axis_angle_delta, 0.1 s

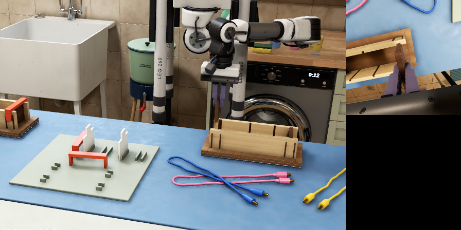R 554 76 156, 0 0 -100, -13 -99 0, 9. Base. Camera 1984 64 721, -92 -8 -39, -10 99 2

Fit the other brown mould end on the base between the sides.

position: -0.2 0.5 -1.4; rotation: 0.93 -0.15 -0.33 0.2; gripper: 0.0
base: 0.0 0.0 0.0
